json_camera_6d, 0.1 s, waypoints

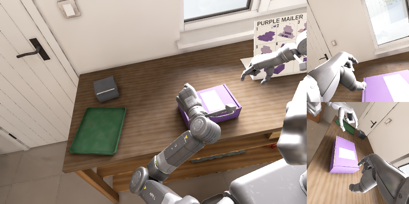R 426 -93 793, 1 62 79, -96 -21 17, 46, tips 15 5 125, 15 88 125, 6 44 74, -10 40 66, -21 39 59. L 155 -25 760, 17 -6 98, 48 88 -3, 45, tips 15 -5 124, 15 -88 125, 6 -43 74, -10 -40 66, -21 -39 60. Base. Camera 770, -14 -64 -75
{"right": {"position": [0.426, -0.093, 0.793], "rotation": [-0.266, 0.760, -0.593, -0.964, -0.206, 0.169], "gripper": 0.046, "thumb": [0.015, 0.005, 0.125], "index": [0.015, 0.088, 0.125], "middle": [0.006, 0.044, 0.074], "ring": [-0.010, 0.040, 0.066], "little": [-0.021, 0.039, 0.059]}, "left": {"position": [0.155, -0.025, 0.760], "rotation": [0.859, -0.479, -0.182, 0.482, 0.876, -0.028], "gripper": 0.045, "thumb": [0.015, -0.005, 0.124], "index": [0.015, -0.088, 0.125], "middle": [0.006, -0.043, 0.074], "ring": [-0.010, -0.040, 0.066], "little": [-0.021, -0.039, 0.060]}, "base": [0.000, 0.000, 0.000]}

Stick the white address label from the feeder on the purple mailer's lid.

{"right": {"position": [0.425, -0.093, 0.793], "rotation": [-0.264, 0.761, -0.592, -0.965, -0.202, 0.170], "gripper": 0.046, "thumb": [0.015, 0.005, 0.125], "index": [0.015, 0.089, 0.125], "middle": [0.006, 0.044, 0.074], "ring": [-0.010, 0.040, 0.066], "little": [-0.021, 0.039, 0.059]}, "left": {"position": [0.155, -0.025, 0.761], "rotation": [0.854, -0.488, -0.182, 0.491, 0.871, -0.033], "gripper": 0.045, "thumb": [0.015, -0.005, 0.124], "index": [0.015, -0.088, 0.125], "middle": [0.006, -0.043, 0.074], "ring": [-0.010, -0.040, 0.065], "little": [-0.021, -0.039, 0.060]}, "base": [0.000, 0.000, 0.001]}
